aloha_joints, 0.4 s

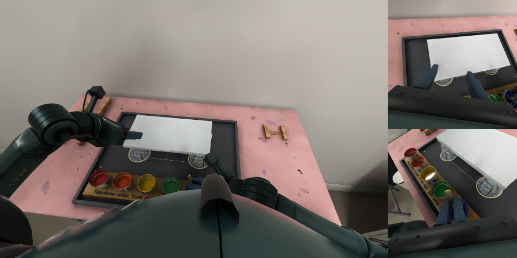R joints 16 31 -63 134 -160 65 15, 294 32 86, 35 63 -70, 87 -49 0, 8. L joints 0 48 -6 136 -136 77 16, 412 240 154, 58 -25 -77, -39 -92 0, 64. Torso joints 477. Base. Head 6 50. Camera 106 8 554, 64 7 -77, 11 -99 0
[-0.004, 0.840, -0.100, 2.377, -2.372, 1.347, 0.277, 0.58, 0.288, 0.542, -1.098, 2.331, -2.801, 1.142, 0.259, 0.08, 0.477, 0.000, 0.000, 0.000, 0.106, 0.872]

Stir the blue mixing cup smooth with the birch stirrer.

[-0.004, 0.840, -0.100, 2.376, -2.371, 1.346, 0.276, 0.58, 0.263, 0.611, -1.082, 2.373, -2.787, 1.112, 0.256, 0.00, 0.477, 0.000, 0.000, 0.000, 0.104, 0.871]
